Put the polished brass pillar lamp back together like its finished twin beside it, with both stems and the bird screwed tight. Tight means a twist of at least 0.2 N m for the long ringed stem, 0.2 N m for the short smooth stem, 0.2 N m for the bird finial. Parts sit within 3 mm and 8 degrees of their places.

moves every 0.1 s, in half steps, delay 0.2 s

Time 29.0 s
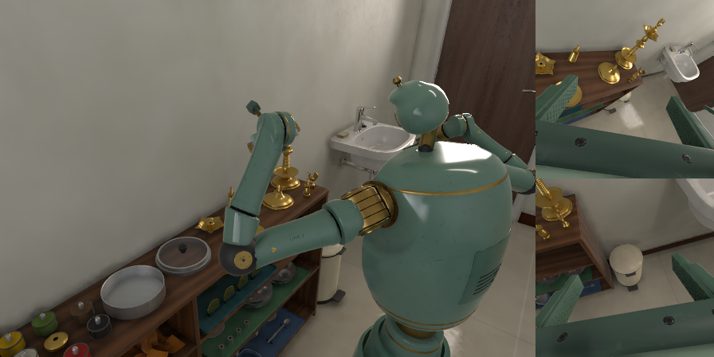C527 R652643610447563557569492572110e727644536 L506594495498547588590462522110e487630414

hold
R502492499 L501494497e504490489
R501478497e496492502 L503478496e511470472
R501462497e495480504 L503462496501500502500e517448463
R503452496e500464504 L503452496e517438463
R502446499500500500500e501458506 L501446497e516430463
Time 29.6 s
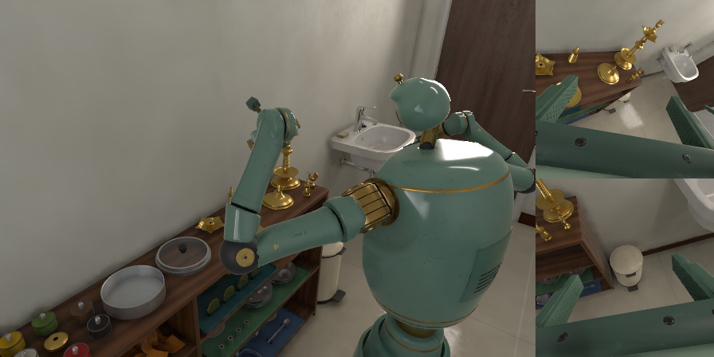C527 R651639609447563557569492572110e726643537 L506591495498547588590462522110e488627411

R501446502e502456508 L498446501e516426465
R500452500e501458506 L498454501e515436472
R500462500e501462502 L500462500e513450480
R498474501e501468497 L498472501e508466489
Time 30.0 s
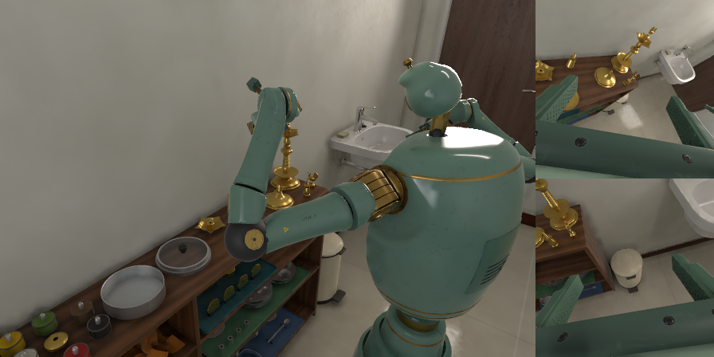C527 R652628609447563557568492572110e726634538 L506579495498547588590463521110e492611403

Re498486496 L496488502
hold
hold
hold
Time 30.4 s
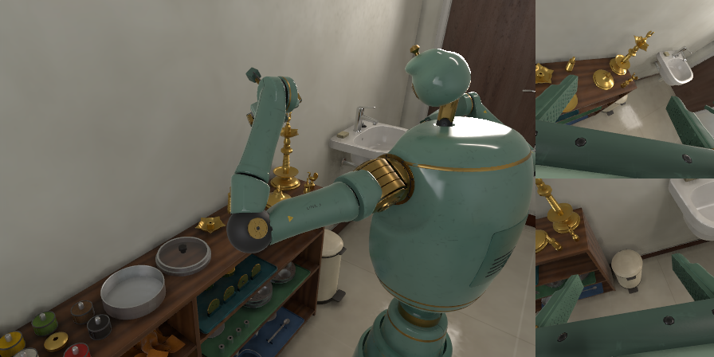C527 R652624609447563557568492572110e726628538 L506575495498547589590463521110e493603400

R502496499 L502496499
E499501
E483509
L500500500499500498500 E455524
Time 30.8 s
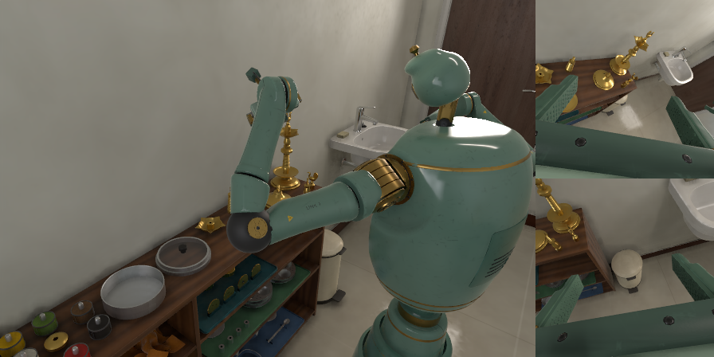C527 R652623609447563557569492572110e726628538 L506575495498546589590463521110e493603400

E425539
E408548
E412546
E437533
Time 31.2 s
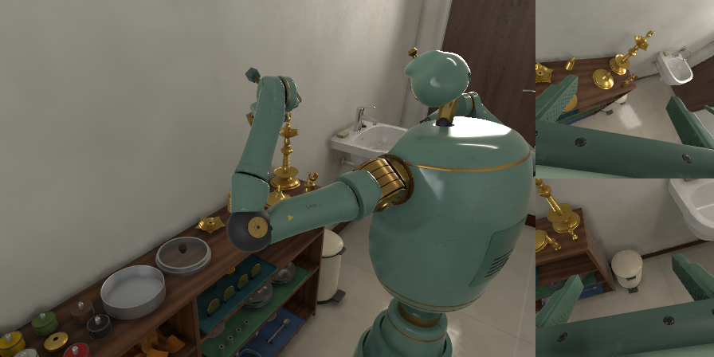C527 R652623609447563557569492572110e726628538 L506575495499547588590462521110e493603400

hold
hold
hold
hold
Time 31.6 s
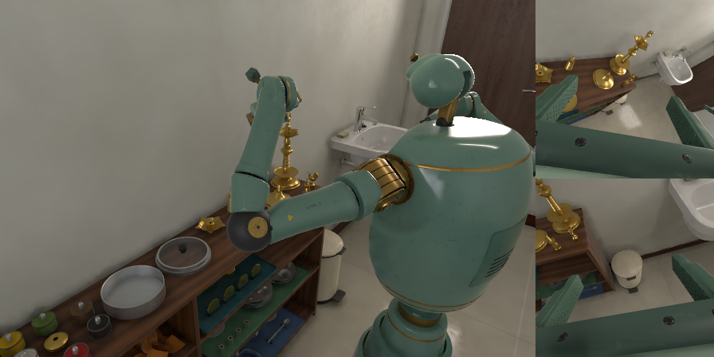C527 R652623609447563557568492572110e726628538 L506575495499547588590462521110e493603400

hold
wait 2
B502504503
B507512511
B514523520
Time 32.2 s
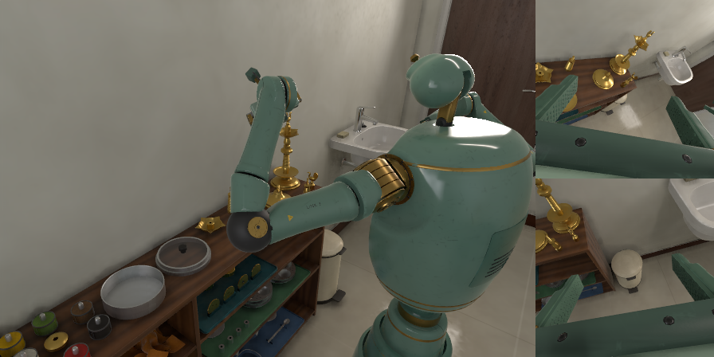C527 R651623609447563557568492572110e726628538 L506575495499547588590462522110e493603400

B519533529
B523541536
B526546540
B527549543
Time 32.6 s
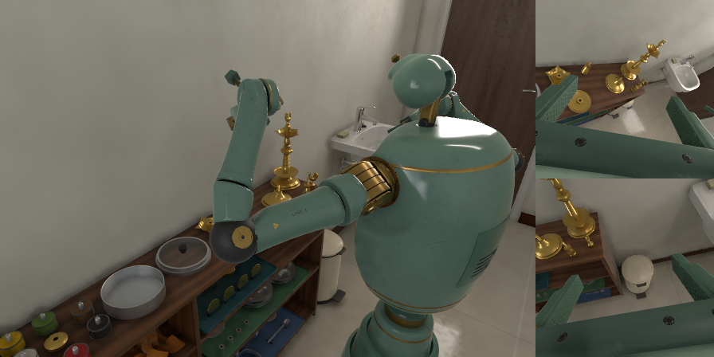C527 R627624610443563553563492577110e710628543 L490575485492547588588462528110e486603391

B528550543
R499498499 B527547541
B523541536
B519534530
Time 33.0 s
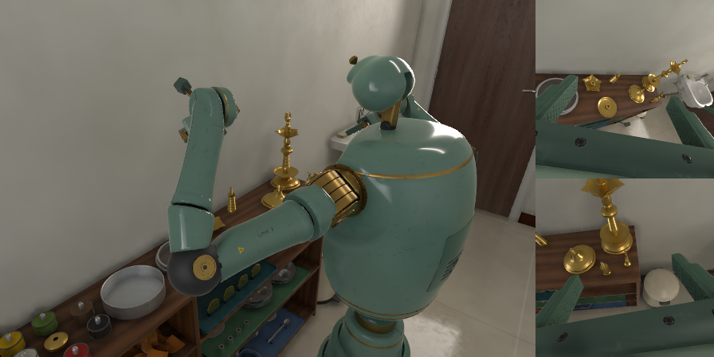C527 R582623606437563545552492585110e674628550 L463575464481547586584462539110e472603371

B514525521
B508514511
hold
hold
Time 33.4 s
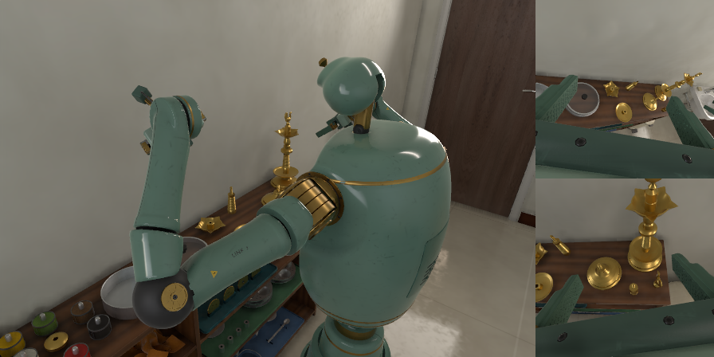C527 R555623600434563540545492589110e649628553 L448575449474547585580462546110e463603355

hold
hold
hold
hold
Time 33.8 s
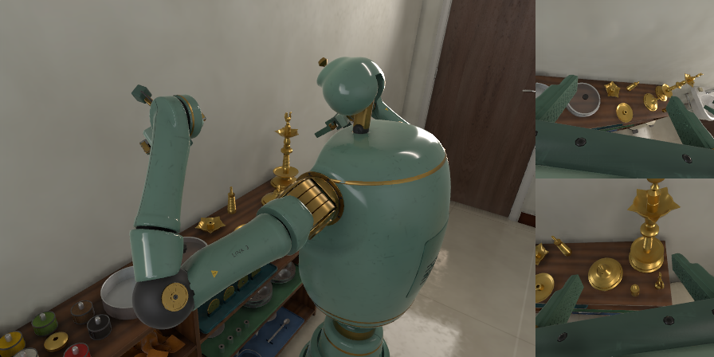C527 R556623600433563540545492589110e647628552 L448575449474547584580462546110e463603354

hold
hold
hold
R489512488499496498500
